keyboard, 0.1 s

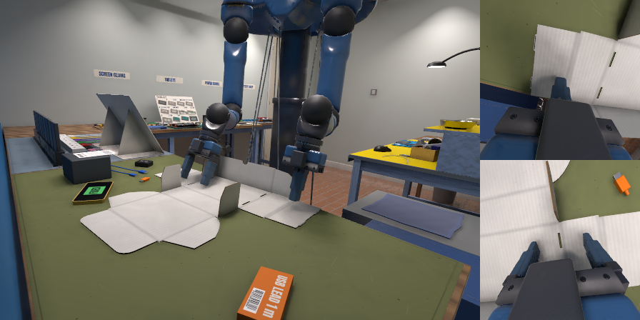R -135 252 782, -29 89 -36, -78 0 63, 88. L 152 237 620, -18 97 -14, -78 -5 62, 0. Base. Camera 272, 1 23 97, 100 -4 0

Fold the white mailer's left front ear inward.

R> x1 L> d12 f1 w15 j1
